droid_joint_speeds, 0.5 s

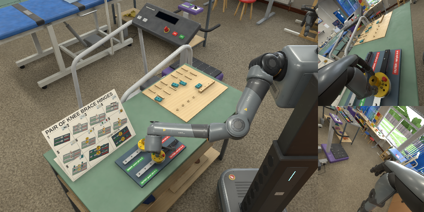R joints 86 79 -53 120 -102 99 -102, 472 -153 476, 0 -1 -100, 94 -34 0, 96, tips 17 -13 122, 29 106 123, 6 107 125, -18 107 121. L joints -52 29 63 74 97 -79 -86, -68 676 86, -1 -1 -100, -100 1 1, 16, tips 16 -23 123, 25 -66 125, 6 -45 64, -13 -42 57. Torso joints 770. Base. Camera -823 680 1142, 72 -1 -70, -1 -100 0

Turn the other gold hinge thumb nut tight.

[0.00, -0.02, -0.01, -0.01, -0.01, 0.01, 0.01, 0.00, 0.000, 0.000, 0.000, 0.000, 0.000, 0.000, 0.000, 0.000, 0.000, 0.000, 0.000, 0.000, 0.09, -0.74, 0.07, 0.87, -1.16, 0.81, 2.02, 0.79, 0.002, 0.001, 0.000, 0.001, -0.005, 0.000, 0.000, 0.002, 0.013, 0.000, 0.002, 0.011, 0.001, 0.000, 0.000, 0.000]
